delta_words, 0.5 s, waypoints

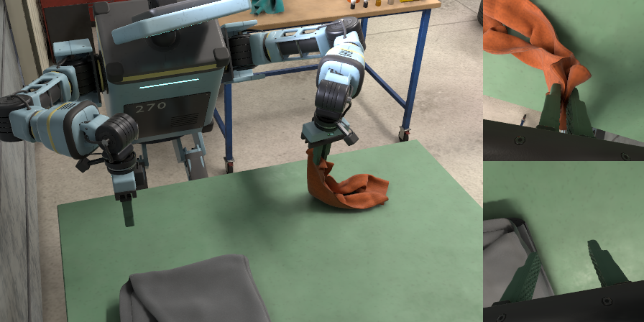R -264 927 1075, 2 100 -9, -24 9 97, 61. L 204 938 1301, -5 99 14, -91 1 -42, 9. Base. Camera 1091, 0 59 81, 100 0 0

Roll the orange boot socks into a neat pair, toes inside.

R right 0 L left 38 down 40 near 15 tipnear 3 ccw 4 tipleft 3 close 3 B500500500
